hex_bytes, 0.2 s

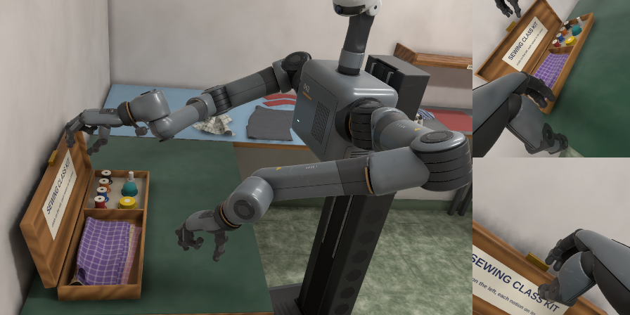R -346 551 971, -46 88 -5, -88 -47 -11, 34, tips 17 22 124, 26 72 125, 6 72 125, -13 40 67. L 0 663 741, 0 100 0, 88 0 -47, 59, tips 17 -9 123, 27 -85 124, 6 -85 124, -13 -40 67. Camera 1625, 6 48 87, 99 -12 0

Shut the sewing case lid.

819809808800800800A57800800800800800800800800800800800800800800800800800800608800800800800800800800800800800800800
